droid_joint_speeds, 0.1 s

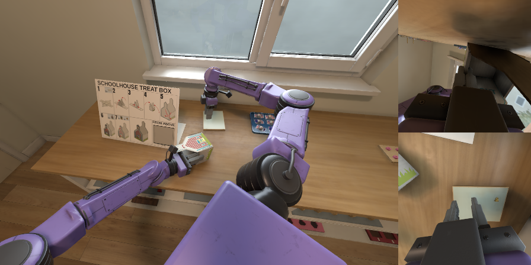R joints 109 89 66 89 -53 -102 -19, 439 -552 90, 2 9 -100, 76 -65 -4, 30. L joints 81 -13 63 72 33 -28 63, 315 -331 67, -32 -91 -25, 94 -34 0, 6. Torso joints 670. Base. Head -51 49. Camera 99 -60 623, 42 -51 -75, -77 -63 0

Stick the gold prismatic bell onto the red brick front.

[-0.28, -0.65, -0.18, -1.11, 0.15, 0.29, -0.25, 0.68, 0.00, 0.00, 0.00, 0.00, 0.00, 0.00, 0.00, 1.00, 0.000, 0.000, 0.000, 0.00, 0.00, 0.00]
